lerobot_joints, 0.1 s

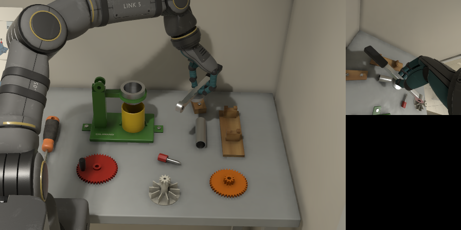R joints -3 57 -62 70 22 69 74, 466 -323 135, 9 14 -99, -50 -85 -17, 7, tips 13 29 104, 18 49 105, 4 49 105. Torso joints 570. Base. Camera -568 -226 911, 77 -3 -64, -1 -100 4
{"j1.pos": -3.3, "j2.pos": 56.6, "j3.pos": -61.8, "j4.pos": 69.9, "j5.pos": 21.9, "j6.pos": 69.5, "j7.pos": 73.8, "grip.pos": 9, "thumb_x.pos": 12.9, "thumb_y.pos": 29.3, "thumb_z.pos": 104.0, "index_x.pos": 18.2, "index_y.pos": 49.2, "index_z.pos": 105.2, "middle_x.pos": 3.9, "middle_y.pos": 49.4, "middle_z.pos": 105.0, "t1.pos": 570.5, "forward.pos": 0.0, "left.pos": 0.0, "turn_left.pos": 0.0}

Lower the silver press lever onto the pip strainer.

{"j1.pos": -5.8, "j2.pos": 56.9, "j3.pos": -64.2, "j4.pos": 68.0, "j5.pos": 22.2, "j6.pos": 78.6, "j7.pos": 85.1, "grip.pos": 0, "thumb_x.pos": 14.0, "thumb_y.pos": 42.0, "thumb_z.pos": 99.1, "index_x.pos": 17.0, "index_y.pos": 39.4, "index_z.pos": 101.1, "middle_x.pos": 3.2, "middle_y.pos": 45.1, "middle_z.pos": 102.7, "t1.pos": 570.5, "forward.pos": 0.0, "left.pos": 0.1, "turn_left.pos": 0.0}
